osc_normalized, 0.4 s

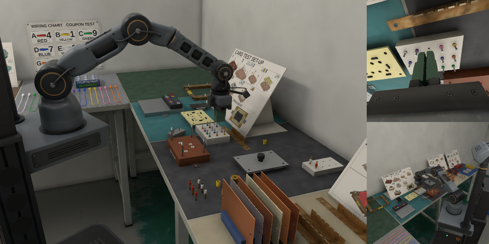R 553 -294 74, 0 0 -100, -44 -90 0, 2. Base. Camera -333 -1030 557, 63 67 -40, 73 -69 -1

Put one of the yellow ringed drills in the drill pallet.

[0.124, 0.454, 0.151, 0.000, 0.000, 0.000, 1.00, 0.000, 0.000, 0.000]
